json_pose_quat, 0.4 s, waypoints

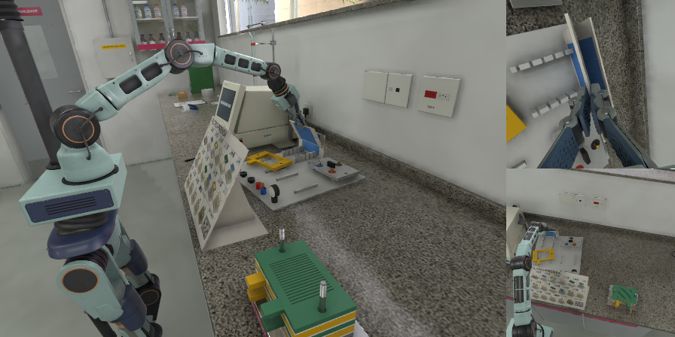R 828 200 168, 54 9 -84, 83 12 55, 3. Base. Camera 268 -865 498, 27 87 -41, 95 -32 -7
{"arm": {"position": [0.828, 0.200, 0.168], "rotation": [0.182, 0.626, 0.726, 0.222], "gripper": 0.003}, "base": [0.000, 0.000, 0.000]}

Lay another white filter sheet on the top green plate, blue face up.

{"arm": {"position": [0.775, 0.162, 0.202], "rotation": [0.109, 0.746, 0.603, 0.263], "gripper": 0.000}}
